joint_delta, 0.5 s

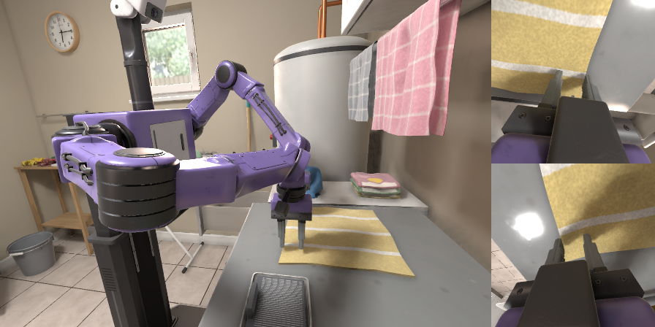R joints 86 37 85 99 -63 -101 4, 496 -120 880, -1 -1 -100, 100 -2 -1, 36. L joints 134 -13 17 93 6 -47 -53, 505 75 880, -1 0 -100, -100 2 1, 37. Torso joints 735. Base. Camera 508 -629 1222, -22 94 -25, 98 21 -6

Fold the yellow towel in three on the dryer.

R482490491481472528484500 L464492491478492516496498 B500500500
